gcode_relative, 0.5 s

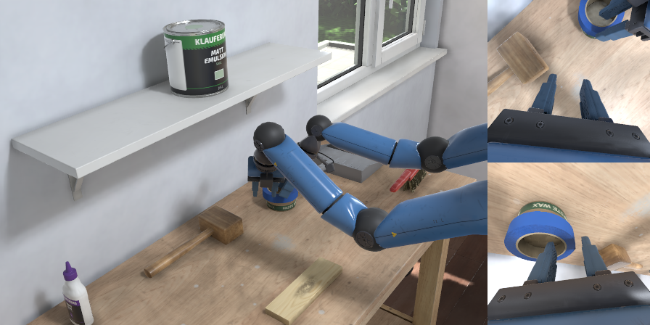R 774 35 81, 36 30 -88, -64 77 0, 42. L 729 186 165, 32 -29 -90, -77 -63 -7, 39. Camera -33 1133 884, 59 -67 -46, -77 -64 -5

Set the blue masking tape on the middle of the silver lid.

T1 G91 G1 X-13.7 Y-11.9 Z63.1 A0.0 B0.0 C0.0 S75.6
